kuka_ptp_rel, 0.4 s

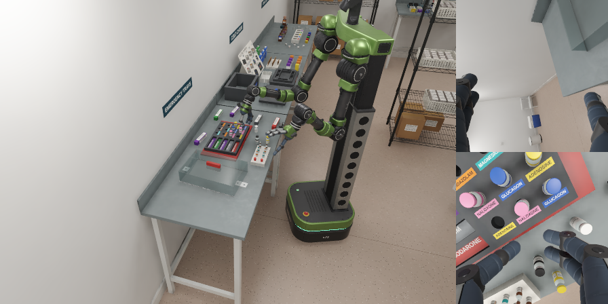R joints -10 17 92 18 -75 151, 607 -92 120, -1 -2 -100, -77 -64 2, 28, tips 0 -23 145, 12 22 147, -12 22 147. L joints 25 0 135 -1 -104 -2, 528 431 317, 86 40 -33, -31 -11 -94, 126, tips 0 75 145, 12 -74 147, -12 -74 147. Torso joints 736. Base. Camera 852 1838 1364, -5 -79 -61, -100 7 -2

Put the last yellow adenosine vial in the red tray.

R: PTP_REL {A1 -3.87, A2 -5.35, A3 7.67, A4 6.72, A5 -6.45, A6 -9.77}
R: GRIP(28.8)
L: PTP_REL {A1 -0.04, A2 0.05, A3 -0.09, A4 -0.03, A5 0.02, A6 0.02}
